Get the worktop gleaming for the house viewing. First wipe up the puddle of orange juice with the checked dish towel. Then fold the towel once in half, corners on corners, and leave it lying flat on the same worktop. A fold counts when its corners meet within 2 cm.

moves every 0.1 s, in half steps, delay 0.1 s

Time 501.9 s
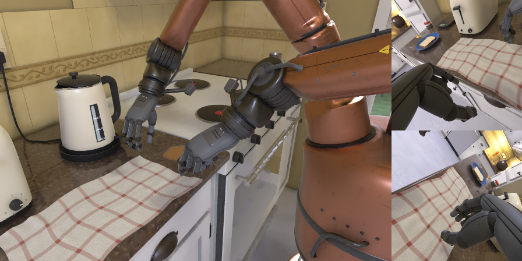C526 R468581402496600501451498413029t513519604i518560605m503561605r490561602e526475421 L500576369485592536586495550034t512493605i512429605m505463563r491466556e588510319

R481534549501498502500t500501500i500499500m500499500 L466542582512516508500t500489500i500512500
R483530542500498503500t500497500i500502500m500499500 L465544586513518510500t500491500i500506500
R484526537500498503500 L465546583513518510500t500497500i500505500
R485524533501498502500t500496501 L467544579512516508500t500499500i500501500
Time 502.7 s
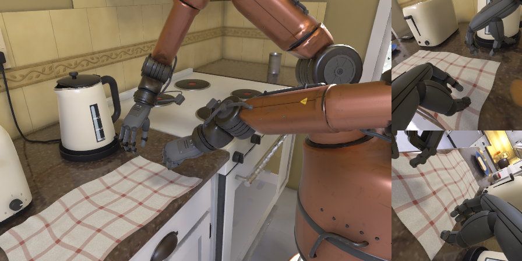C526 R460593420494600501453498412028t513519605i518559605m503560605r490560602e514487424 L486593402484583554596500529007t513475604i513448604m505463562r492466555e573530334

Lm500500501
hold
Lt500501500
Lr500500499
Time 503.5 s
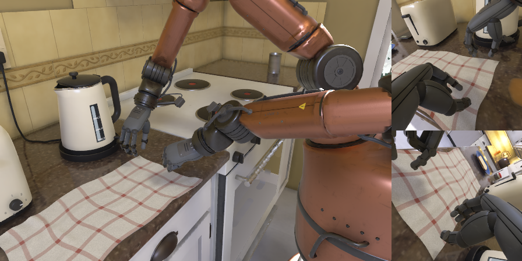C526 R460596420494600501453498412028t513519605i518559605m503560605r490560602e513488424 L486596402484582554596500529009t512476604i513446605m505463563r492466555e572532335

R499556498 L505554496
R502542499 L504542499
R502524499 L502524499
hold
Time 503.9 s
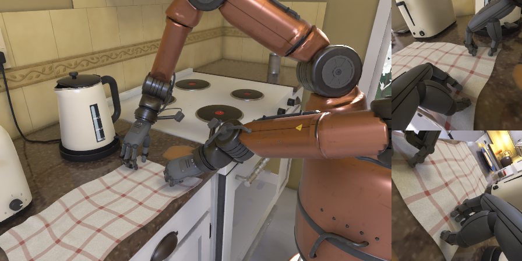C526 R460605419494600501453498412028t513519605i518559605m503560605r490560602e508496424 L487605402484583554596500529009t512476604i513446605m505463563r492466555e572540335

L500506500
R500510500
hold
R505510503 L504506505i500499500
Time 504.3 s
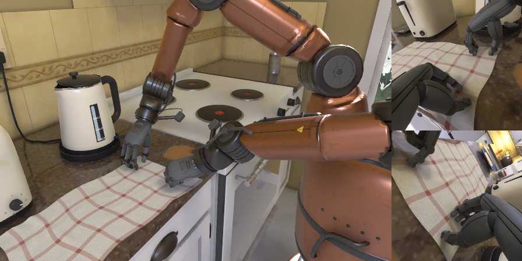C526 R460606419493600502453499412028t512519604i518559605m503560605r490560602e508496424 L487606401483582554596501529009t513476604i513446605m505463563r492466555e572541334

R521508516 L521506516
R540506529t501498500 L541506531t499501501
R552504538 L553506539
R547504542t502495501 L547506544t498502501
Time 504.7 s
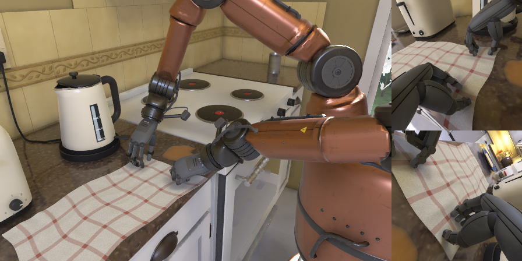C526 R465606423493600502453498412026t511522604i518560605m503560605r490560602e509494426 L492606405483582554596501529009t513474604i513444606m505463563r492466555e573541333

R519504552 L518506553i500502499
R490506563t502496501 L490506563t498504500
R475506570t501496501 L476506572
R482506566 L482506566t498504500
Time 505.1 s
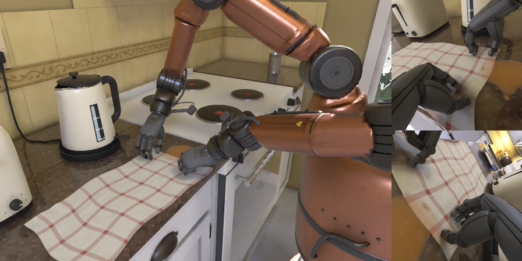C526 R467606434493600502453498412026t515521604i518560605m503560605r490560602e510495430 L495606416483582554596500529008t513475604i513446605m505463563r492466555e571543338

R516506539t499495501 L516506541i500500501
R551506512t498494501 L551504515t500497500i500502500m500500499
R571504501t499493501 L569504503t500492498i501508498m500500497r500500498
R563504505t501493501 L562504506t501487496i502513495
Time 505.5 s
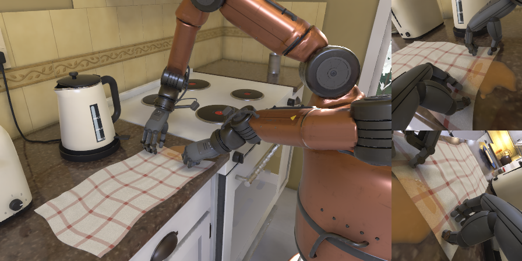C526 R472606440493600502453499412027t511520604i518560605m503560605r490560602e510496434 L500606423483582554596500529006t513473604i513446605m505463562r492466555e570544343

R526506525 L524502527t500493498i501508498m500500497r500500498
R488506546t503495501 L486500545t499501501i499499501m500500497r500500498
R470506558 L468502555t499511503i498491503m500500502r500500502e483480568
R475506554 L474502550m500501503r500500503e487476563
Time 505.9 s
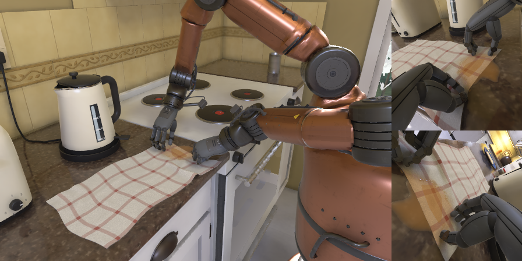C526 R476606446493600502453498412028t515519605i518560605m503560605r490560602e511496436 L503606429484582554596500529000t514466602i514453603m505463558r492466552e569545344

R507506528 L507502525t499511502i499492502e497486521
R541506500t496495500 L542502497502500499500t499508501i499494501m500500502
R557506484t497494501 L559504483t499506501
R554504487 L553504485t499501500i499499500
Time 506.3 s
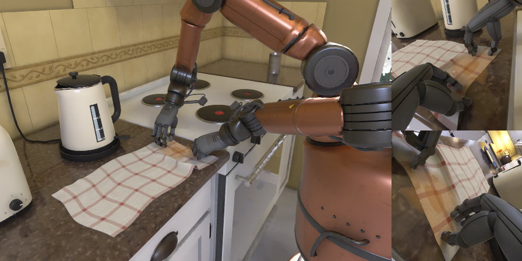C526 R478606450493600502453499412029t510518604i518560605m503560605r490560602e511497438 L506606433484582555596500529011t513477604i513443606m505464562r492466555e568541350

R516504507t503500500r500495500 L516504507i499501500
R477504529t504507499i500498500m500498500 L477506529t500495499i500505499
R456506541t502510498i500496499r500495500 L458506540t501490498i502510497m500500498r500500498
R461506537m500498500 L461506535t501487497i502512497m500500497
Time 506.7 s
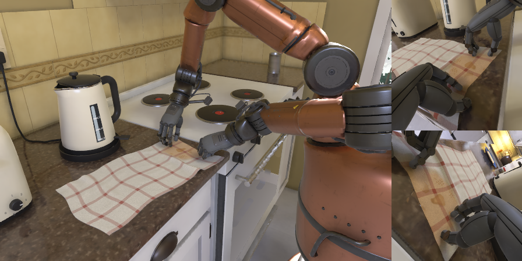C526 R480606452493600502453499412025t513521604i518558605m503559605r490556602e512496439 L507606435484582555596500529008t513476604i513447605m505464562r492466555e568542349

R491504515t499502500i500498500e496514501 L491504515i501508497r500500497
R523502494m500499500r500499500e505498496 L522500492t498507502i498493502m500500502r500500501
R540502483t499497501r500499500 L536498481t497512503i498490503m500500502r500500502
R540502483500498500500t500497501r500498500 L537500482t497514503i498490503m500500502
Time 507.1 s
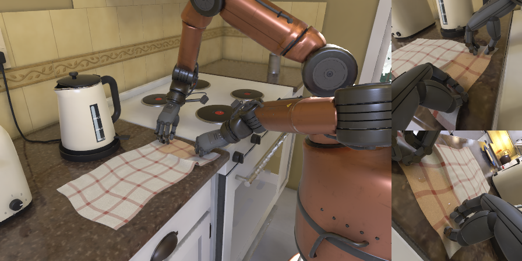C526 R479606454493600502453498412017t512527603i517556604m503557605r490554602e511498440 L506606437484582555596500529000t514470603i513450604m505464561r492466554e567542353

R522504489m500499500 L524502491t498510501i499494501
R507504496t501498501 Lt498507501
Rr500499500
Rt502498501 L502504499t499503500
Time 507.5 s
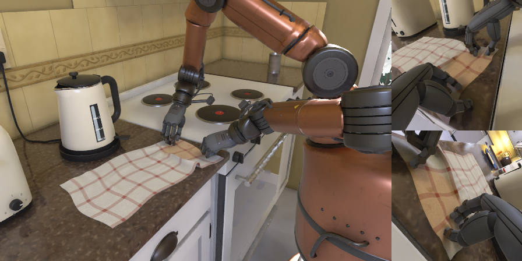C526 R483606453493600502453498412018t511525603i517555605m503557605r490552602e512496440 L510606435484582555596500529013t513479605i513444606m505464562r492466555e568542349

R503502500 Lt498502500
R503494500r500499500 L500494500t498501500
R502482499t502497501i500501501 L499484498t498510500i500491500
R495466494500502500500t501494501i500505501m500504501r500505500 L495468494498498501500t499516499i500483499
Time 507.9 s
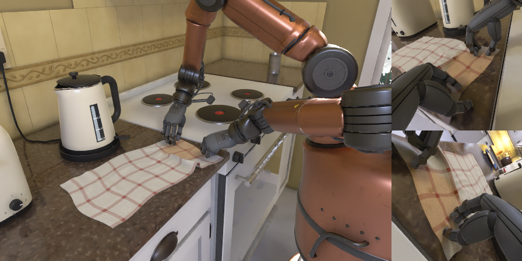C526 R483605453493600502454498411019t512525604i518555605m503556605r490551602e513496440 L510606435484582555596500529014t512480605i512443606m505464562r492466555e568542349

R486460486500504500500t500488501i500510501m500510501r500513500 L487460485497494500500t501511500i500488500
R468466474500508500500t500486500i500513500m500513500r500515500 L472466469493484498500t501505500
R452478464500512500500r500511500 L455478454491476495500t501500500
R440490456500512500500r500509500 L443488443489472493500i500501500
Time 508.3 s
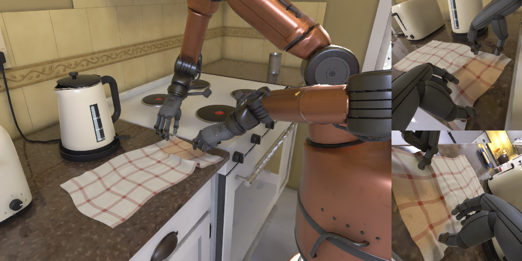C526 R480598450493600502451498413039t513514605i518565606m503565606r490562603e515490437 L507599431481584551594500534034t512493605i512429606m505464562r492466555e568536348

R435496452500512500500m500502500 L440494436488470495500
R434500451500510500500i500501500 L438500434488468495500
R434504448t500499500 L438504437488468495500
R437508451500502500500 L442510439489470493500
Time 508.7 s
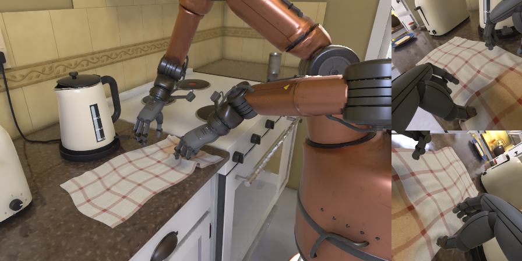C526 R464597438494600502443498418049t513509605i518570606m503570605r490571603e514490432 L492597416474589538583500556033t512492605i512429606m505464562r492466555e568534351

R443510456 L446510444489472493500
R456508466 L459508456492480494500
R472504479 L474504472495486497500
R487500490
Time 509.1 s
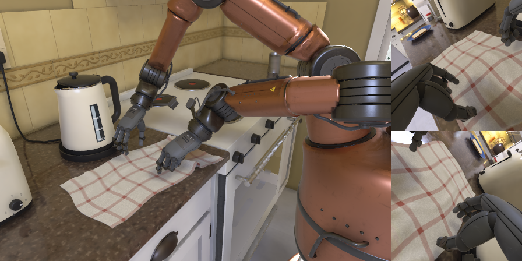C526 R454599430494600502443498418050t513508605i518570606m503570605r490571603e509494427 L483599406473592528572500569033t512492605i512429606m505464562r492466555e567536358

L497500497
hold
L500500500
R501502502 L501502502
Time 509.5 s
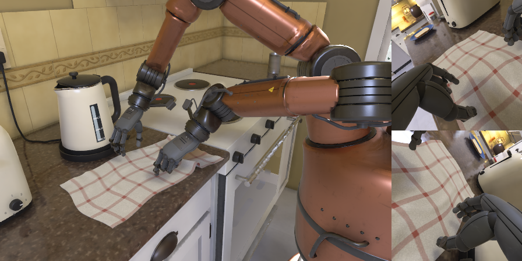C526 R452599429494600502443498418050t513508605i518570606m503570605r490571603e509495427 L481599404472592526570501571033t512492605i512429606m505464562r492466555e567536359

R501508502 L501510504
R502518499 L501518507
R500526497 L501526507
R502530499 L502528506
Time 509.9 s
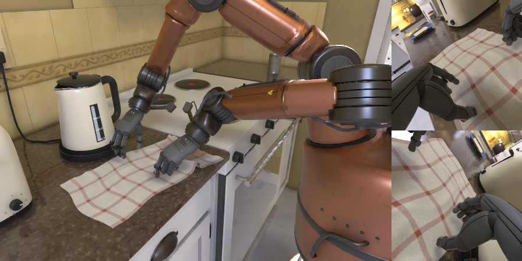C526 R452602429494600502443498418050t513508605i518570606m503570605r490571603e508496427 L481602405472592526570501571033t512492605i512429606m505464562r492466555e567538360

R500524500 L503524503
R500514500 L501514502
hold
hold
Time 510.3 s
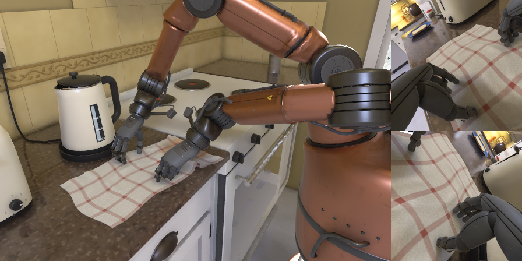C526 R453606429494600502443498418050t513508605i518570606m503570605r490571603e506499427 L481605406472592527570501571033t513492604i513429606m505464562r492466555e567540362

R500506503t500501500i500499500m500499500r500499500 Lt499499500
Rt500506500i500497500m500498500r500494500 L501508504t499495500i500505500
R501506504t501516498i500492499m500495499 L502508506t500484498i501515498m500500498r500500498
R504506505t502526495i500486498m500493498 L502508506t501475496i502525496m500500497
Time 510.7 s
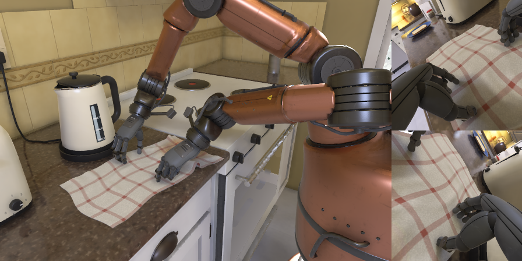C526 R453606429494600503443499418047t513509604i518569605m503569605r490568603e506499427 L482605406472592527570501571031t513491604i513431606m505464562r492466555e567540362

R504506505t502526494i500485498m500491499r500495500 L504508505t502472494i503525494r500500497
Rt502519495i500487498m500491499r500493500 L503506503t501478494i502516495m500500497
R504504505t500509498i500491499m500492500r500492500 L503502503t499490497i500506498r500500498
R505502506t499501501i500496500m500494500r500492500 L504500505t499499501i499499501m500500499r500500499
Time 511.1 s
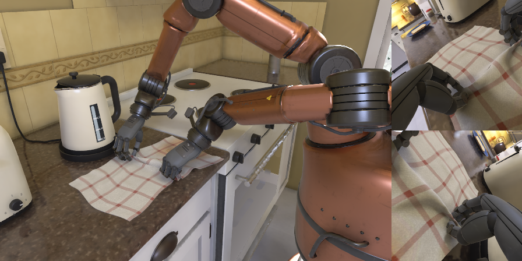C526 R453606430494600502443498418006t515537599i518552603m503558604r490561603e506499428 L482606407472592526570501571000t515467601i515455601m505464559r492466552e567540362

R505502506t499496503i500499501r500493500 L504500505t498506503i498493503m500500502r500500502
Rt499494503i500501501r500494500 L505502503t498512503i498489503m500499503r500500504
R504502505m500498501r500495499 L507502505t498510503i498491503
R504504505t499495502i500501501 L504504505t498510503i499492503m500500502
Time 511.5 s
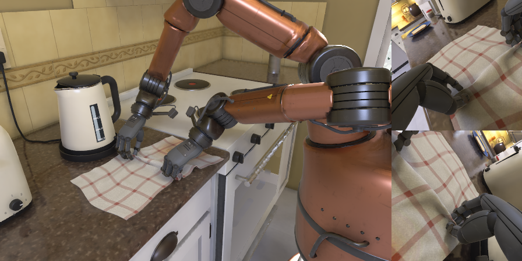C526 R453606430494600502443498418006t514533602i518551604m503554604r490552603e506499428 L483606408472592526570501571003t514472603i513449604m505463560r492466554e567539362

R504504507t500498501i500500501r500498500 L504506505t498503502i499498502m500501502
Rt500504499i500496500m500497500r500498500 L505506506t500492499i501506499m500501500r500500499
R504504507t501510497i500493498m500496499 L505508506t501481494i503517494m500500497r500500497
Rt502517493i499489496m500494498r500498500 L505508506t502475490i504524490m500500497
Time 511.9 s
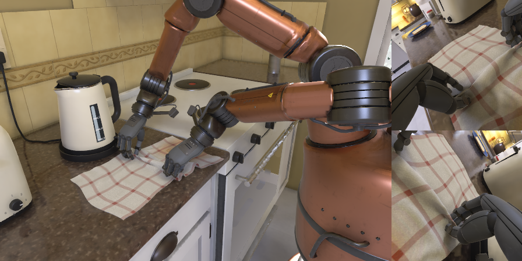C526 R454606431494600502443498418005t513533602i518550604m503551605r490549602e506499429 L484605409472592526570501571003t514472604i514449605m506464561r492466555e567539362

R505504506t502515494i499490497m500494498r500498500 L504506505i503517492m500500497r500500498
Rt502515493r500498500 L504504505t501482492m500500497r500500498
R504504507i500489496m500495498r500498500 L505504506t501481491i503517492r500500498
Rt502516492i500488495m500494498r500498500 L506504508m500500497r500500498e498506501
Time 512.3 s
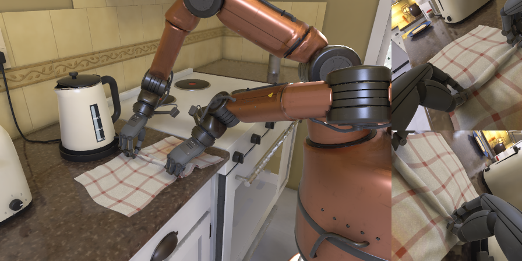C526 R455606432494600502443498418000t513536602i517548604m503548604r490547602e507499429 L485606410472592526570501571000t514466603i514454603m506463557r492466552e567539362

R504506507r500498500 Lt502481491r500500498e498506501
L503504503i502518491m500500498r500500498
Rt502517492i500487495 Lt501480491m500500498r500499498
Rr500499500 Lm500499498r500499498
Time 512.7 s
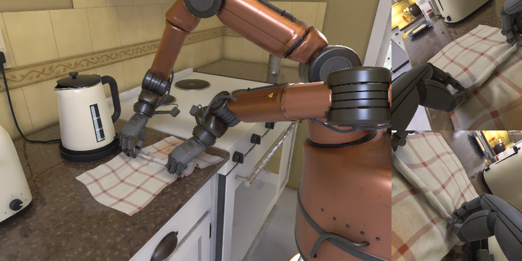C526 R455606432493600502443498418000t513536602i517548604m503547604r490545602e507499429 L485606410472592526570501571000t515466603i516454604m506463555r492466549e567539362

L501504502i502519491
Rm501494498 Lr500499499
Rr500499500
hold
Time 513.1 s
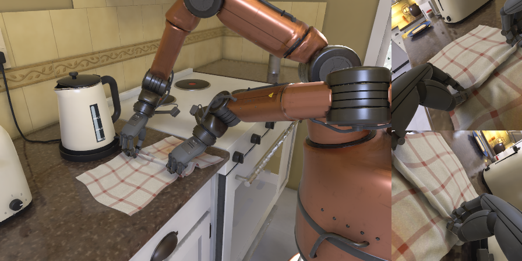C526 R455606432493600502443498418000t514536602i518548605m503548605r489544602e507499429 L485606411472592526570501571000t514466603i514454604m506463553r492465547e567539362

Rt502518492 Lt502479490i504520490
R501504502m500494497
R502498499i499486495 L500498497
R500488497m500493497r500499500 L499488496
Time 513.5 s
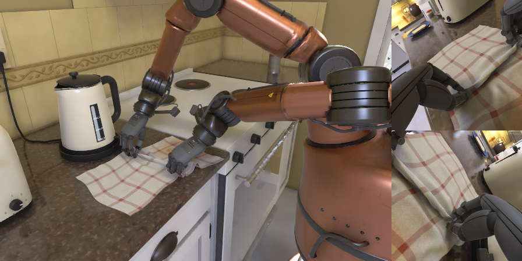C526 R455606432494600502443498418000t514537602i518549605m503547605r489544602e507499429 L485606411472592526570501571000t514466603i514454604m506462553r492464547e567539362

R496470493t501518491 L494470492
R495454488t501519491m501493497r500499500 L491454489t501486494i503514494
R494448487i497486494r500499500 L491448486t500492497i501507497r500499499
R494452487m501493497 L493452488
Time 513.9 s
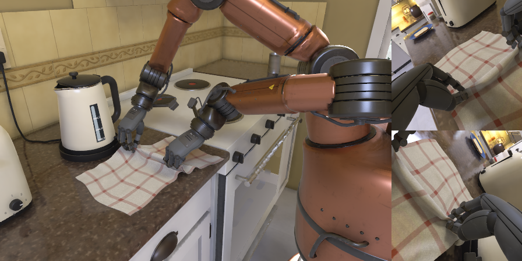C526 R454599431494600502443498418000t515536603i519548605m503547605r489543602e509495428 L484599409472592526570501571000t515466603i517454604m506462553r492464547e567536361

R497464490i498485494 L492462491e499488493
R496476493t502519490r500499500 L496476495
R497488497 L497488497
Rt501520490m500494497
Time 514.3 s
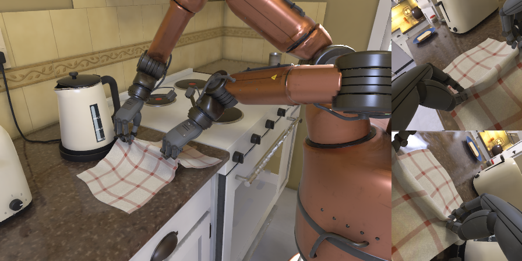C526 R453592429494600502443498418000t515537603i519548605m504545604r489542602e512490426 L483592407472592526570501571000t513466603i514453604m506462553r492463546e567532359

hold
hold
hold
Ri498485493
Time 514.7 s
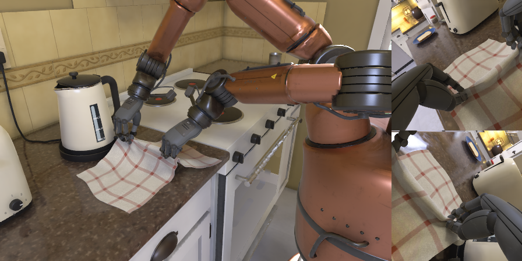C526 R453592429494600502443498418000t515537603i519548605m503545604r489541602e513490426 L483592407472592526570501571000t513466603i514453604m506462553r492463546e567532359

hold
Ri497485494
hold
hold
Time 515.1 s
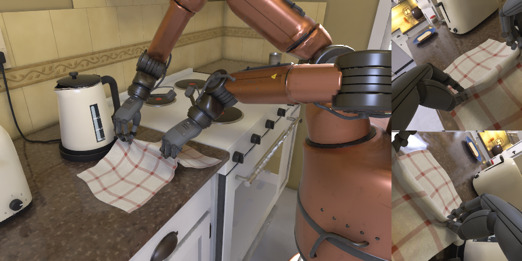C526 R453592429494600502443498418000t514537603i518547605m503544604r489541602e513490426 L483592407472592526570501571000t513466603i514453604m506462553r492463546e567532359

Rr500499500
hold
hold
hold
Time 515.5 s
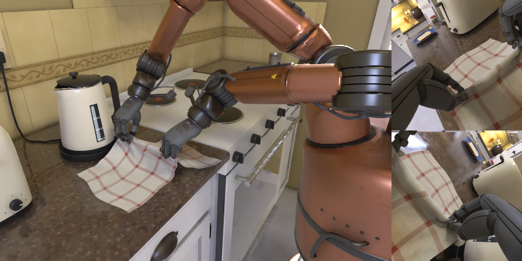C526 R453592429494600502443498418000t513537603i516547606m503544604r489540602e512490426 L483592407472592526570501571000t513466603i514453604m506462553r492463546e567532359

R500492500 L500492500
R500482500 L500484500
R502472499 L503472500
R503464500 L503464500
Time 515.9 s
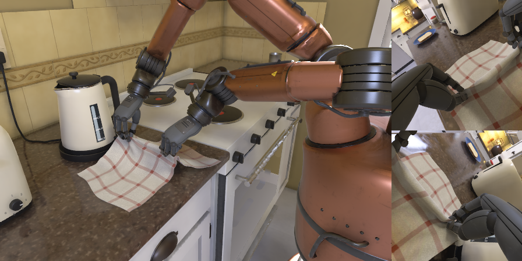C526 R453590429494600502443498418000t513537603i516547606m503544604r489540602e513489426 L482590407472592526570501571000t513466603i514453604m506462553r492463546e567531359

R504454505 L503454503
R506446508 L505446506503502497500
R510436512501502502500 L510436512507504496500
R517430517504502502500 L514430517511506494500e507472486
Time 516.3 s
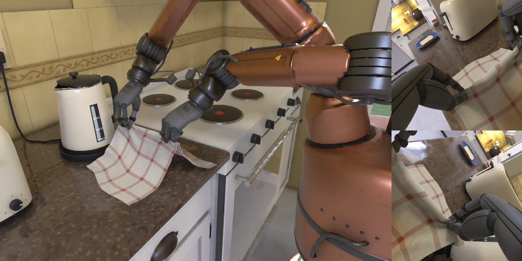C526 R454579430494600502443498418000t513537603i516547606m503544604r489540602e518484426 L483579408474592528571499571000t513466603i514453604m506462553r492463546e568526358

R523428525504502502500 L522428523514508491500
R528432531505504503500 L525432531518510490500
R533442540505504503500 L530440540521510491500
R538450546508504504500 L537450545521510488500
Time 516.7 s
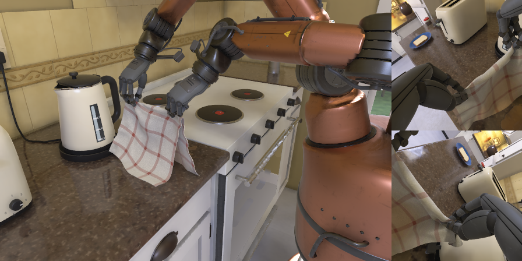C526 R459565436491599506440500420000t513537603i516547606m503544604r489540602e529475427 L488565415481590540575487565000t513466603i514453604m506462553r492463546e570519356

R541460549508504504500 L541460549521512488500e502494493
R545470551508504504500i500485493 L540470552521512488500
R546480553508504504500 L542480554518510488500
R544486554508504504500 L543486555518510488500
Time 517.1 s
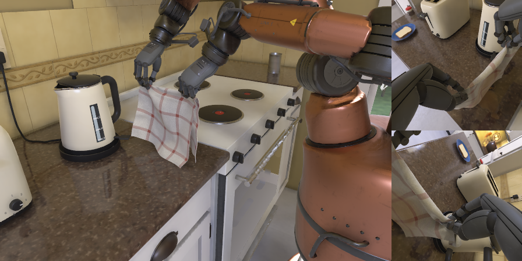C526 R468557447489599512438503421000t513537603i516547605m503544604r489540602e539469429 L497557426493584554578470556000t513466603i514453604m506462553r492463546e570517354

R543492553508504504500 L543494555517508489500
R542498548507504502500 L540500552514508489500e496512508
R538500544507504502500 L537500548512508490500e496514508
R532500539505504503500 L530500540511506491500e498510507
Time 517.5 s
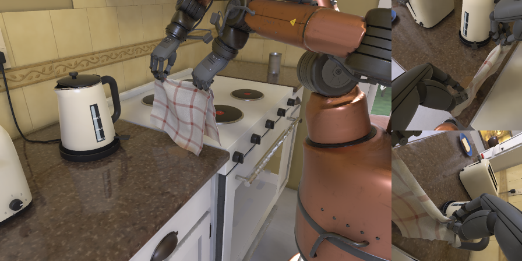C526 R477556458487597518436506424000t513537603i516547605m503544604r489540602e545466431 L507556438504577563578458547000t513466603i514453604m506462553r492463546e570517356

R527498532504502502500 L527500532509504492500e498506507
R523498525503502500500 L522500526508502494500e498504507
R515500519503502500500 L514500520506502498500e498504504
R510500512 L510500512504502499500
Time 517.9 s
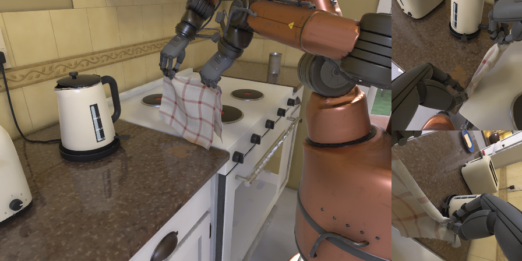C526 R482556464486597521434507425000t513537603i516547605m503544604r489540602e547466432 L512556444509573568577451542000t513466603i514453604m506462553r492463546e569519358

L505498506
hold
R500500500501500502500
hold
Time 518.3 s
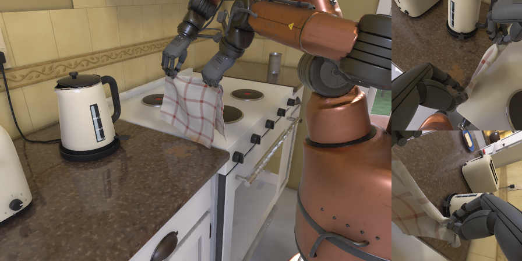C526 R483556465486597522434507425000t513537603i516547605m503544604r489540602e548466432 L513555446510572569577451541000t513466603i514453604m506462553r492463546e569519358

hold
R502498499
hold
hold
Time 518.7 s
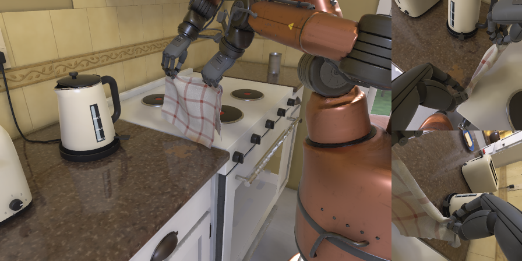C526 R483556466485596522434507425000t513537603i516547605m503544604r489540602e548466432 L513555446510572569577451541000t513466603i514453604m506462553r492463546e569519358

hold
hold
hold
hold
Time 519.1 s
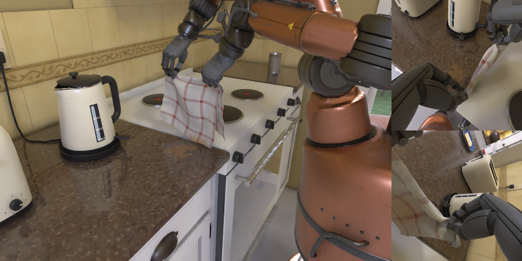C526 R483556465485596522434507425000t513537603i516547605m503544604r489540602e548465432 L513555446510572569577451541000t513466603i514453604m506462553r492463546e569519358

hold
hold
hold
hold
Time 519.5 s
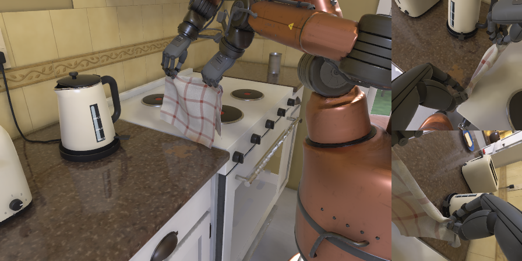C526 R483556465485596522434507425000t512537603i516547605m503544604r489540602e548465432 L513555446510572569577451541000t513466603i514453604m506462553r492463546e569519358

hold
hold
hold
hold
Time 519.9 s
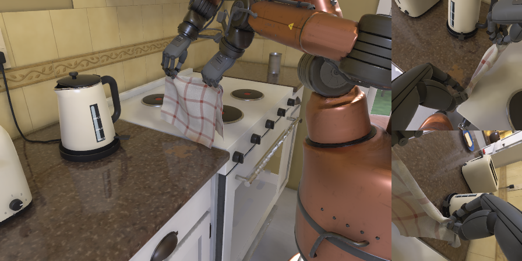C526 R483556465485596522434507425000t512537603i516547605m503544604r489540602e548465432 L513555446510572569577451541000t513466603i514453604m506462553r492463546e569519358

hold
hold
hold
hold
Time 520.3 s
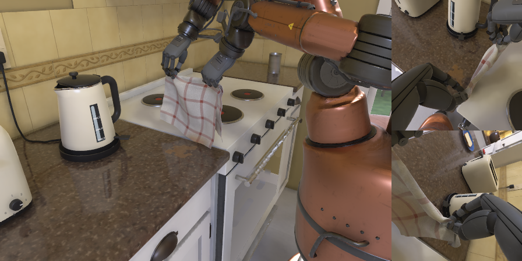C526 R483556465485596522434507425000t512537603i516547605m503544604r489540602e548465432 L513555446510572569577451541000t513466603i514453604m506462553r492463546e569519358

hold
hold
hold
hold
